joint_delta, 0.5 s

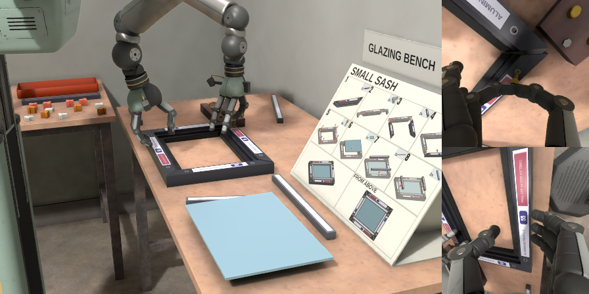R joints 89 -12 -119 118 -73 -29 29, 310 59 78, 29 7 -95, -94 -19 -30, 50, tips 0 -34 145, 23 33 147, 0 33 146, -23 33 147. L joints 79 38 -103 87 -70 -8 7, 539 231 51, 1 1 -100, 66 75 1, 0, tips 0 7 125, 23 -85 141, 0 -5 126, -23 -87 141. Torso joints 806. Base. Camera 366 -1301 548, 8 93 -35, 100 -9 -1

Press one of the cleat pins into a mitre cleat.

R502497502504496500508499t500500500i500500500m500500500r500500500 L496507501509506492502500t500488494i500507504m500521488r500506503 B500500501
